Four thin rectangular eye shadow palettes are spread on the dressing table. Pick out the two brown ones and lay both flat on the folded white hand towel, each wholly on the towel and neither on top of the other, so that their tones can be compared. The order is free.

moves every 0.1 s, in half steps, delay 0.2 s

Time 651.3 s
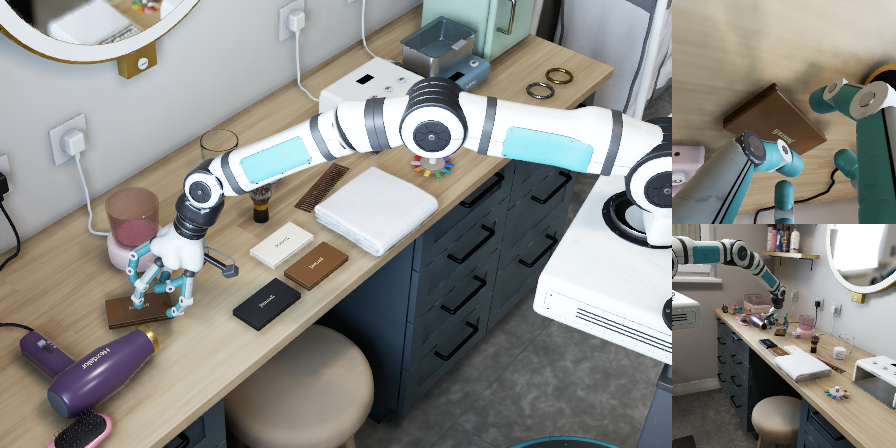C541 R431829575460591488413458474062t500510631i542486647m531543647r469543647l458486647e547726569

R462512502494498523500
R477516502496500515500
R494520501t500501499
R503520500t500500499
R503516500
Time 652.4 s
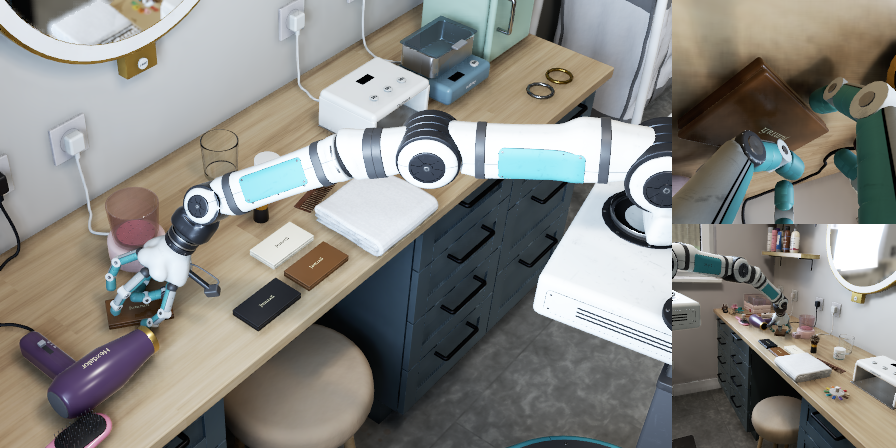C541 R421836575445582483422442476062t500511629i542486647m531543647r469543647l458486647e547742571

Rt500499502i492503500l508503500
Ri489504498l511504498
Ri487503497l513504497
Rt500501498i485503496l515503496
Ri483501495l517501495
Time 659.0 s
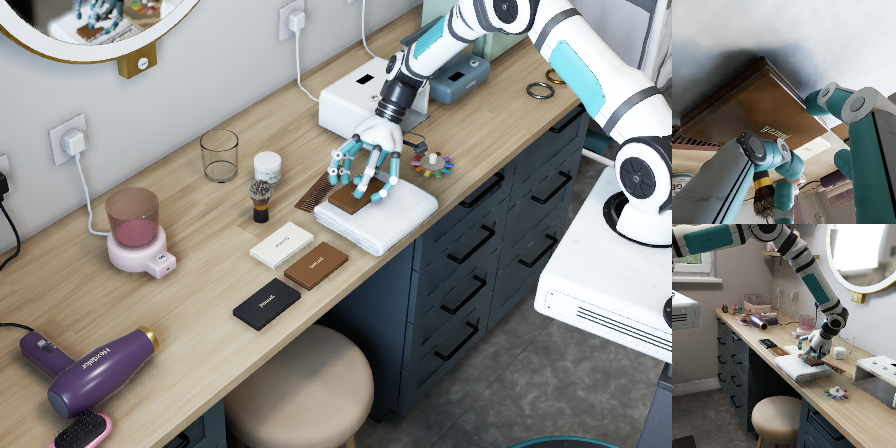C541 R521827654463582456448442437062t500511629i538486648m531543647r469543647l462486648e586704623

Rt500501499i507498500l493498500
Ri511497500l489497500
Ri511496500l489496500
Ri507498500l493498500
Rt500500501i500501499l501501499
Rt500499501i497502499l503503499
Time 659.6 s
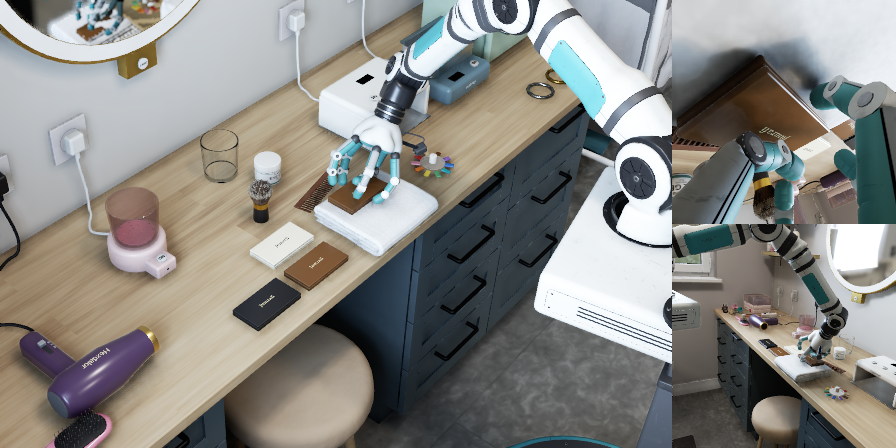C541 R521827654464582456448443437063t500512628i546484648m531543647r469543647l454483648e586704623

Rt500499502l504503499
hold
hold
R501486498t500499502
R500474497
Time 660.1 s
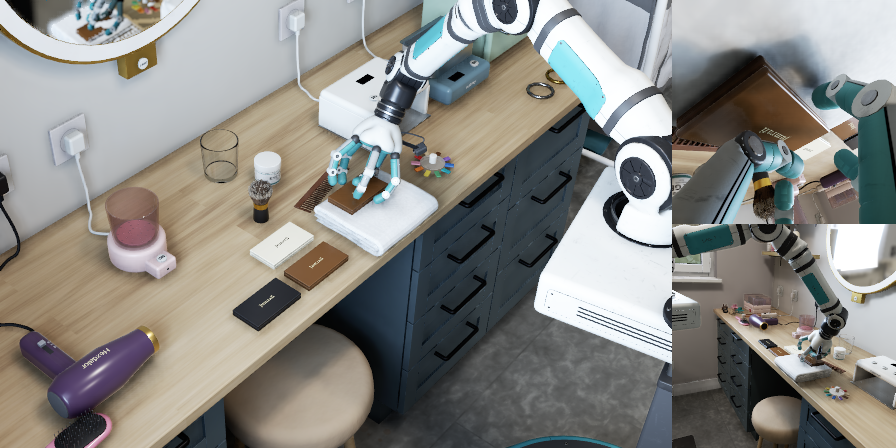C541 R521827654463582456448442437062t500511630i545485647m531543647r469543647l455485647e586704623

R496458486
R489448470t500501499
R476458444504500495500t500501498
R465476420508500494500t500501498
R460488407509500492500t500501498
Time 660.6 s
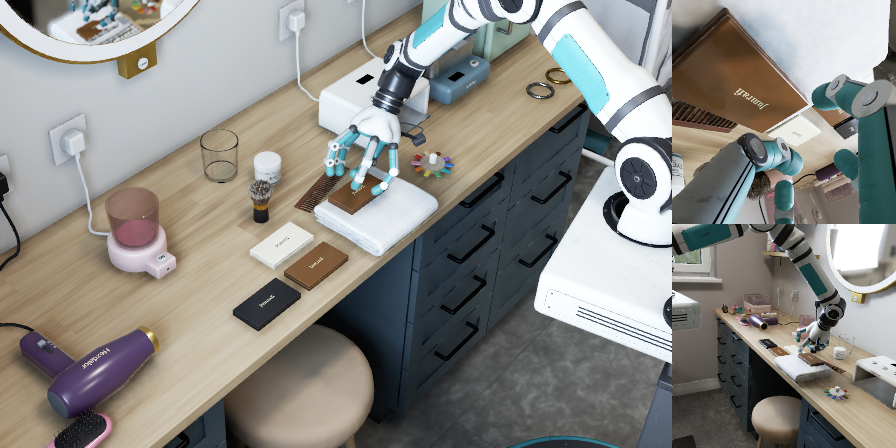C541 R519818649464582456448443436062t500510632i545485647m531543647r469543647l455485647e587697620

R460496407509500492500
R460502407509500492500
R460506407509500492500
R461514409509500492500
R463526415511500493500t500499501
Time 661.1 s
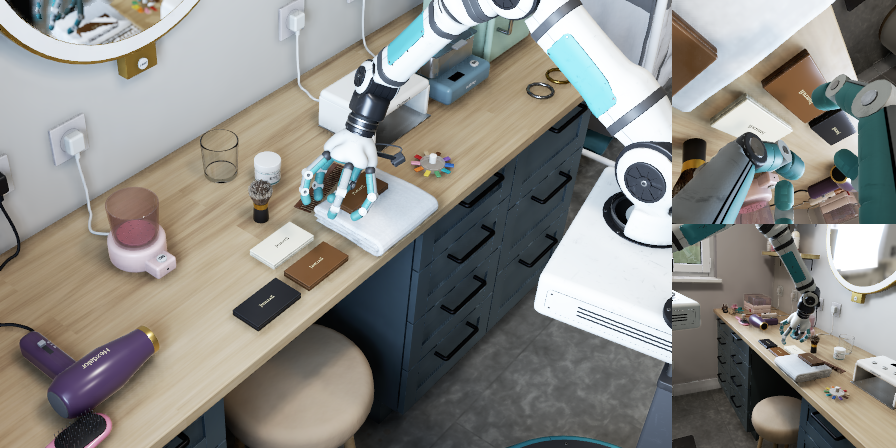C541 R508817624471588464444453432063t500512629i545485647m531543647r469543647l456485647e579686605

R471540435511500493500
R482546456509500492500
R492540478509500492500t500499502
R498526493508500494500
R501512498505500497500
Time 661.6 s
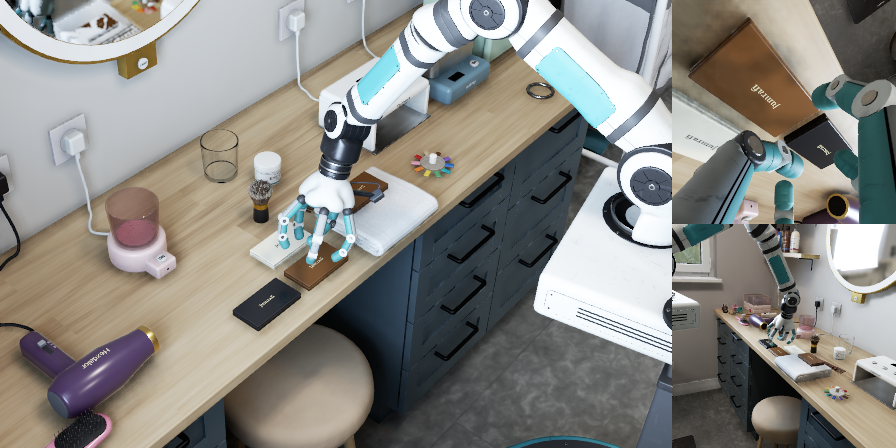C541 R500827606478594473440465428062t500511630i545485647m531543647r469543647l456485647e570688593

hold
Rt500501499
Rt500501498
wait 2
Rt500500499
R503498503
hold
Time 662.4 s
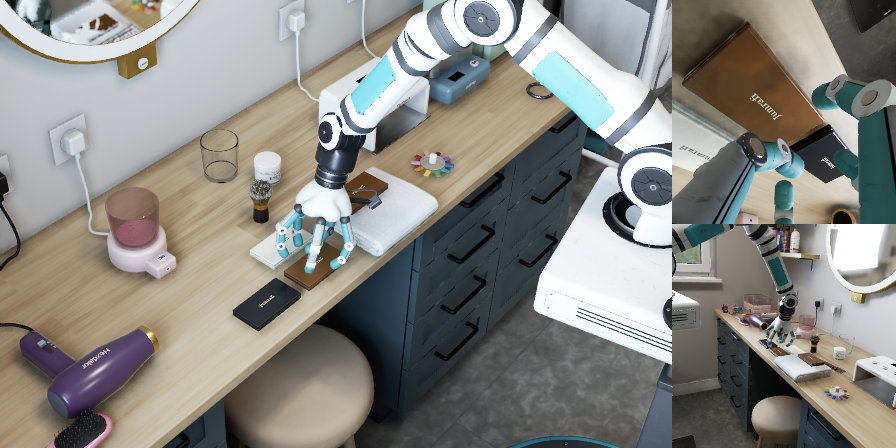C541 R500830606480595476440469427062t500511630i545485647m531543647r469543647l456485647e567690592

hold
hold
R505506504t500500501
R508514506500498500500
R506522505t500499502
R506524502
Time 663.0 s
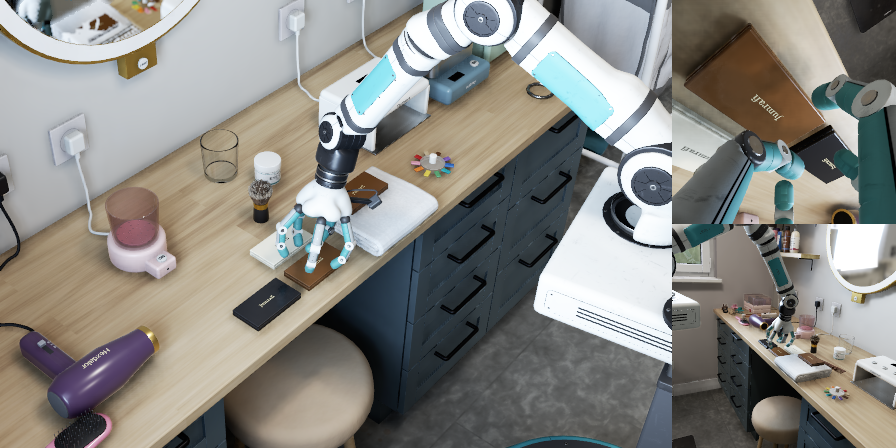C541 R500831606480595476440469427062t500511629i545485647m531543647r469543647l456485647e567690592

R504522501t500499502
R502516501t500500501
R503508500t500501499
R503502500t500501498
Rt500501498
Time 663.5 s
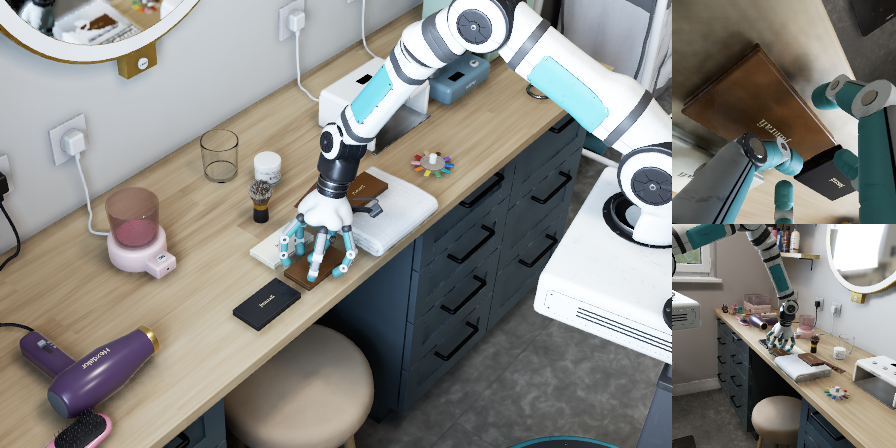C541 R501837607480595476440469426061t500510632i545485647m531543647r469543647l456485647e565695594

hold
Rt500500499i490504500l510503500
Ri489504500l511504500
Ri489504500
Ri490503499l509503499
Ri486503497l513503497
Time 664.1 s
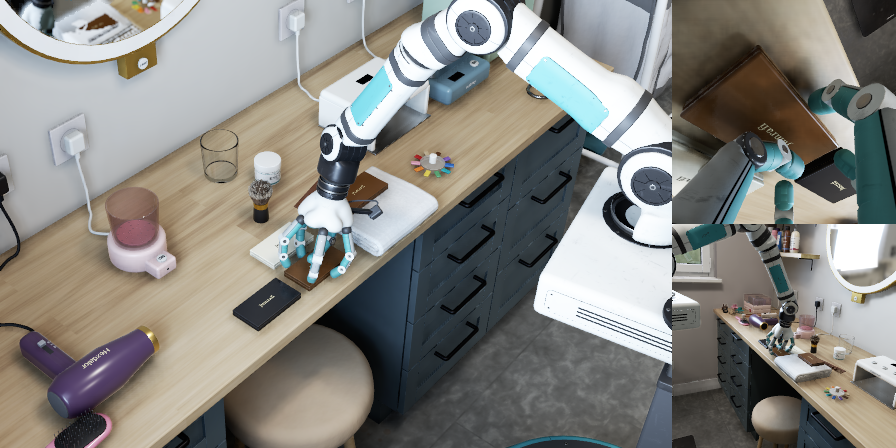C541 R501838607480595476440469426062t500511629i540487648m531543647r469543647l461487647e565695594

Rt500500501i484502495l516503495
Ri483501495l517501495
Ri483500495l517500495
Rt500499502i482498495l518498495
hold
hold
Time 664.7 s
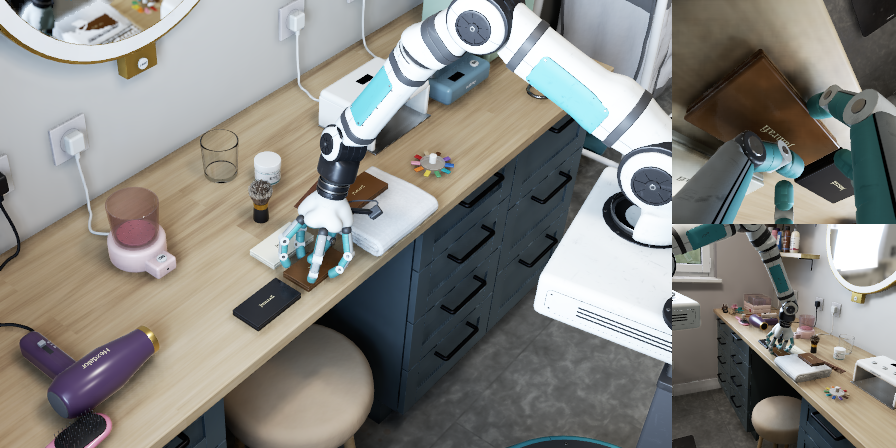C541 R501838607480595476440469426062t500511630i538489648m531543647r469543647l462489648e565695594

R502486501
R502472501
R503452500
R503440500
R502446501
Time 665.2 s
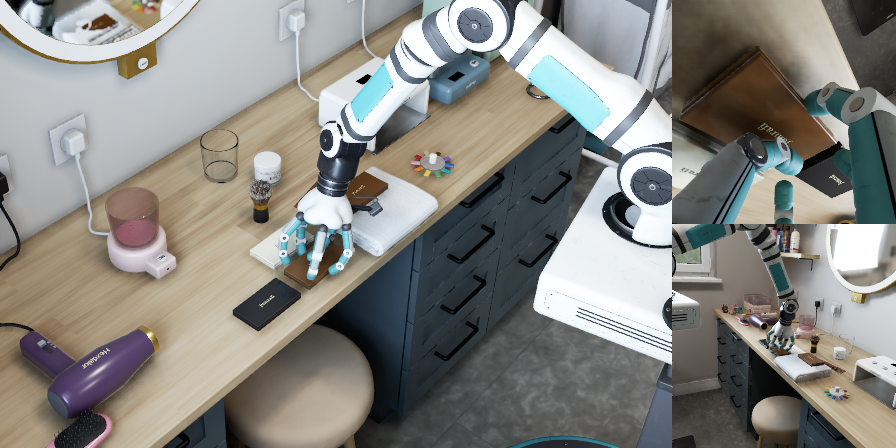C541 R500835607480595476440469426061t500510632i538486648m531543647r469543647l462486648e566693593

R502466501
R502482501
hold
hold
R503498500
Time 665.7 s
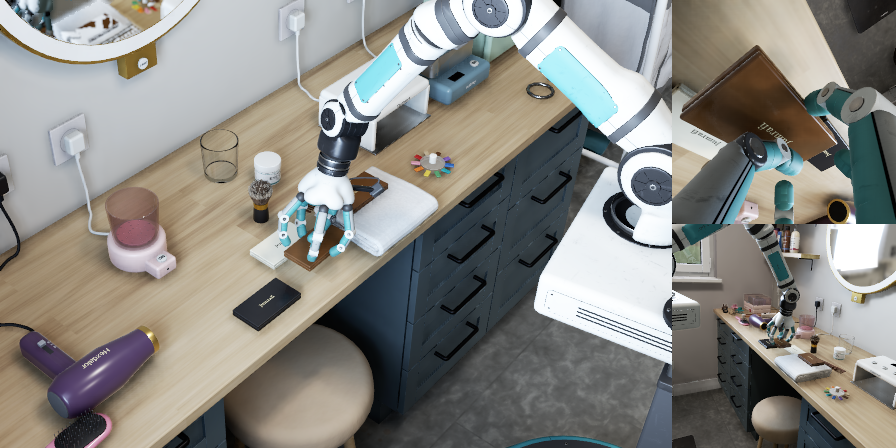C541 R501824607480595476440469426062t500510632i538486648m531543647r469543647l462486648e570686591

hold
R508490506
R515482513
R529478524
R545476537
R560480552
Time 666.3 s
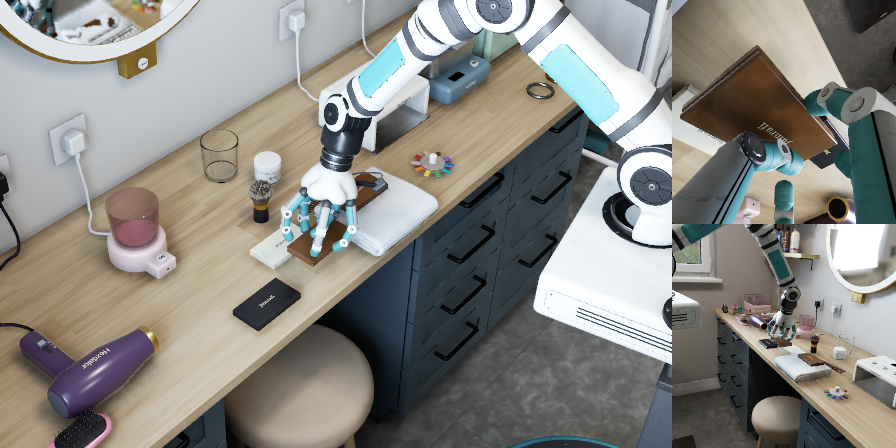C541 R503821609480595476440469426061t500510632i538486648m531543647r469543647l462486648e572684592

R573488560501502498500
R577492564
R576494565
R576500565
R573504563
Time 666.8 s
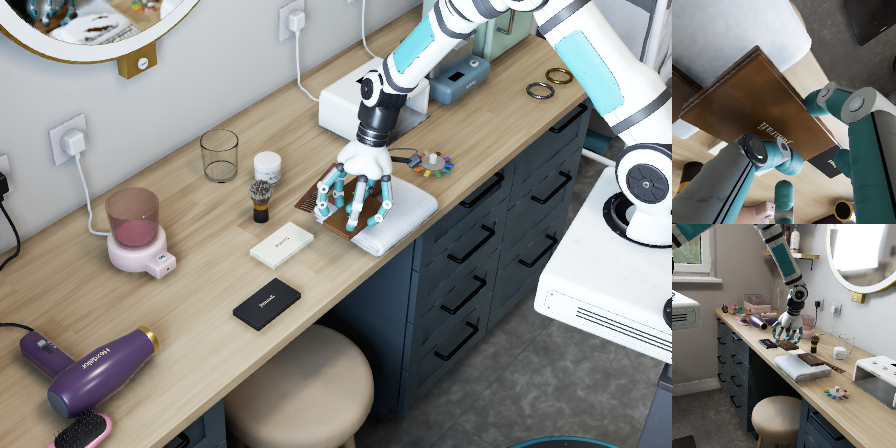C541 R520818624480595476439469427062t500510632i538486648m531543647r469543647l462486648e581679598

R563516552
R551528539
R529532524
R512530510
R504524501
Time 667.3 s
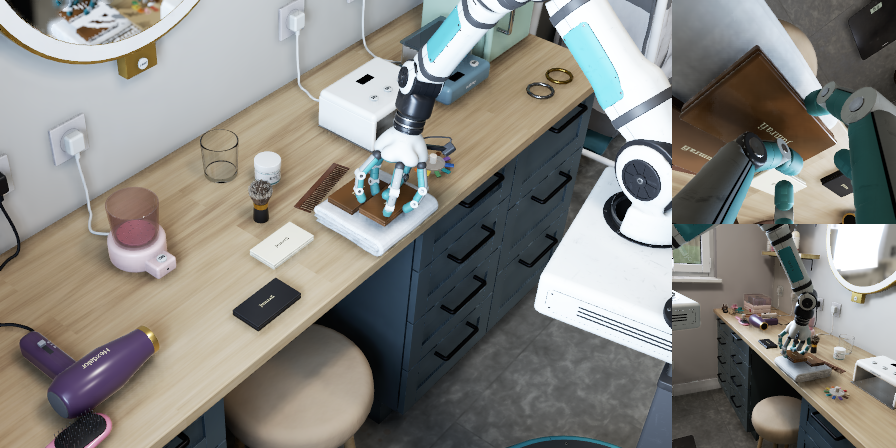C541 R537823639480595476439469427062t500510632i538486648m531543647r469543647l462486648e589680608

R501518498
R501508498
hold
hold
hold
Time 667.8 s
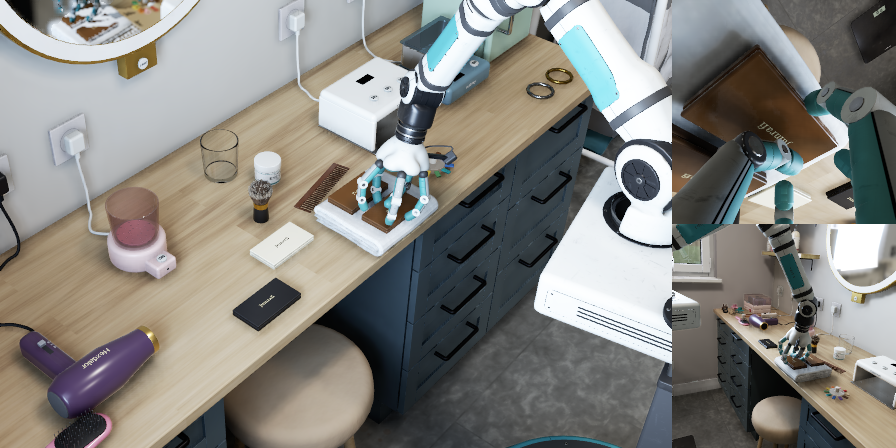C541 R538828639481595477439470427061t500510632i538486648m531543647r469543647l462486648e587684611

hold
hold
hold
R500500497
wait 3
Rt500501498i507498500l493498500
Rt500500499i511497500l489497500
Ri511496500l489496500
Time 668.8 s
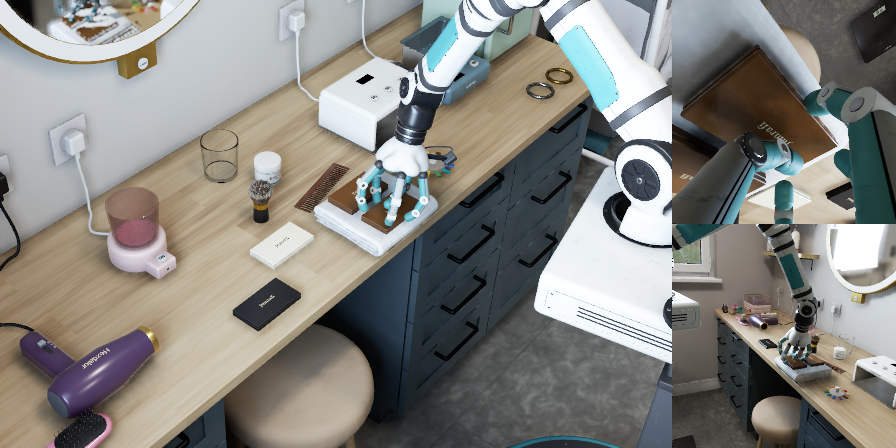C541 R537828639481595477439470427062t500510632i538486648m531543647r469543647l462486648e587684611

Ri507498500l493498500
Rt500500501i498501500l501501500
Rt500500501i495502500l505502500
hold
Rt500501499
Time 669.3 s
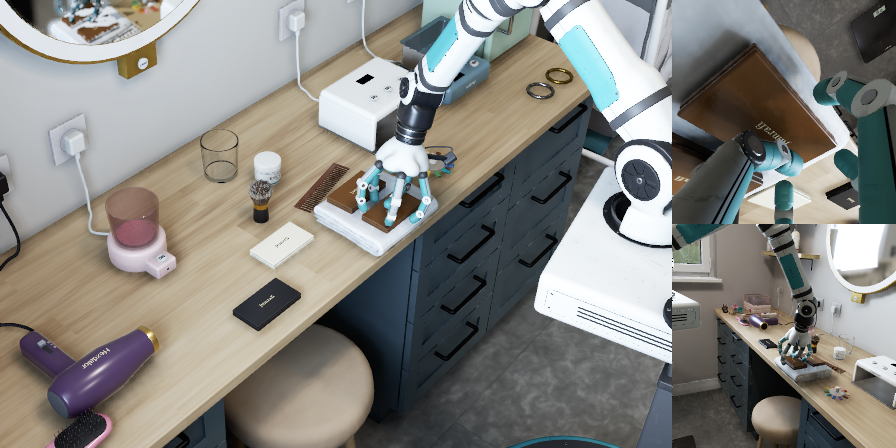C541 R537828639481595477439470427062t500510632i547483648m531543647r469543647l453484648e587684611

Rt500501498i499501499l501501499
Ri500501499l500500499
Ri501501499l499500499
Rt500500499i501500499
R501496498i501500499l499500499
R501488498
R503478500
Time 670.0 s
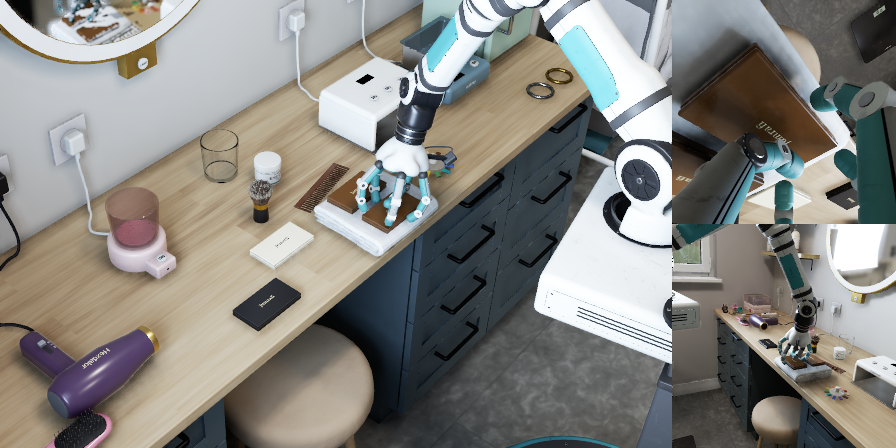C541 R537828639481595477439470427062t500511630i544486647m531543647r469543647l456485647e587684611

R502462501
R500444500t500500501
R501428498
R501418498t500499502
R501424498
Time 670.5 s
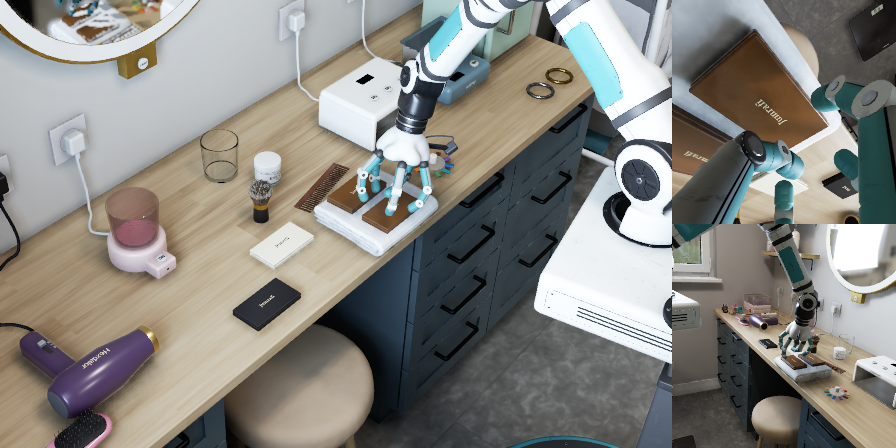C541 R537820639480595477439470427062t500511629i544485647m531543647r469543647l456485646e590679607

R501438498t500499502
R502456501
R502472501t500501498
hold
R501496498
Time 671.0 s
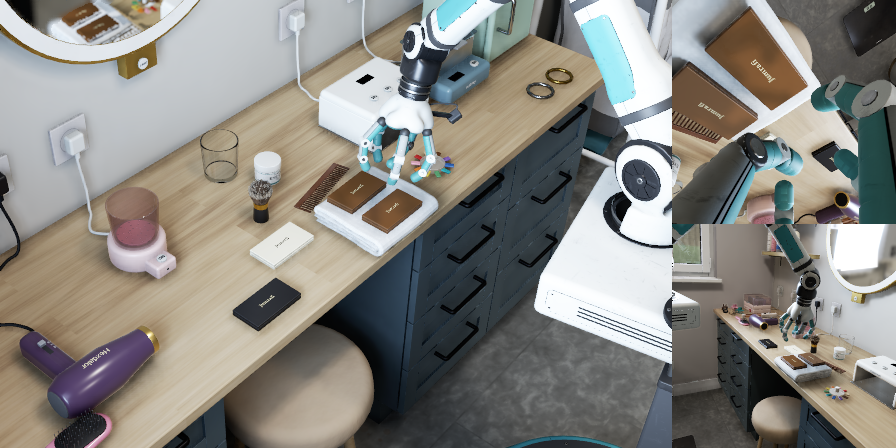C541 R537802639481595477439470426061t500510632i544485647m531543647r469543647l456485646e596669600

Rt500500499
Rt500500499
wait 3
Rt500500501
hold
hold
Rt500499501
Rt500499502
hold
hold
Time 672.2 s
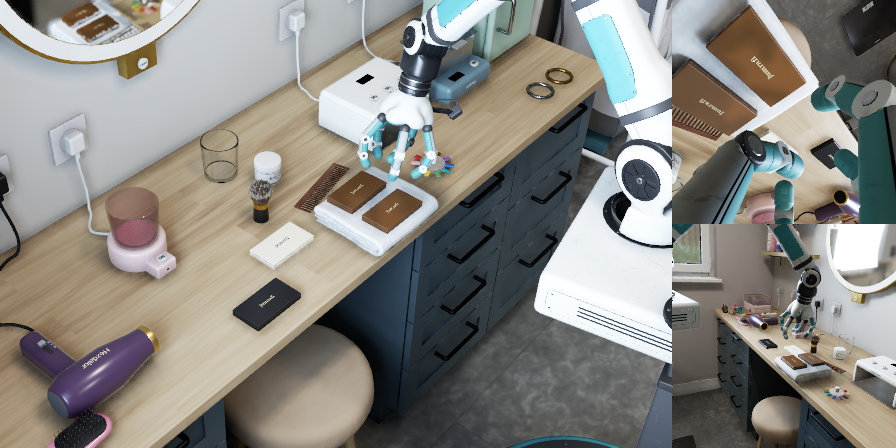C541 R537801639481595477439470427062t500511630i544485647m531543647r469543647l456485646e597669600

Rt500501498
hold
Rt500501498
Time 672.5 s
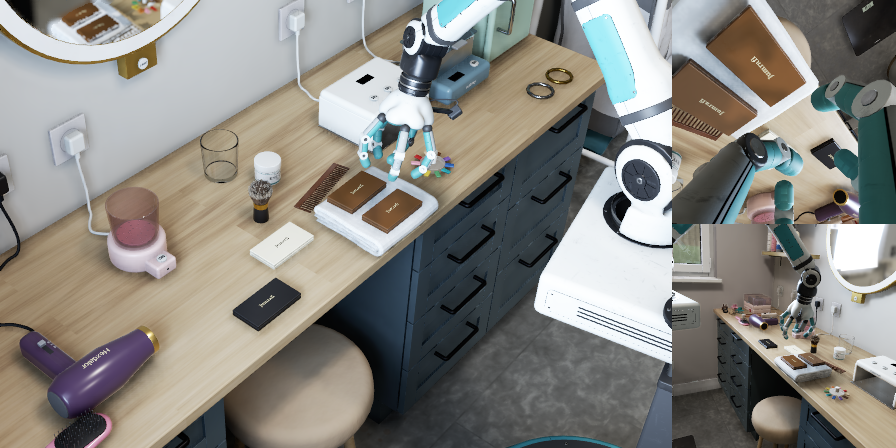C541 R537801639481595477439470427062t500510632i544485647m531543647r469543647l456485646e597669600

Rt500500499
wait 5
Rt500500501
hold
Rt500499502
hold
Rt500499502
hold
Rt500501498
hold
hold
Rt500501499
Rt500500499
done
